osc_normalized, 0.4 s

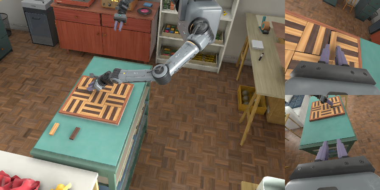R 500 -368 217, 30 76 -57, 93 -36 0, 29. L 730 148 63, 66 -38 -64, -34 -92 20, 22. Base. Camera 611 1545 1234, -13 -73 -67, -99 14 4

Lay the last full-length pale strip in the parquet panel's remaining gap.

[0.000, 0.000, 0.000, 0.000, 0.000, 0.000, 0.38, 0.049, -0.001, -0.018, 0.045, -0.019, -0.002, 0.65, 0.000, 0.000, 0.000]
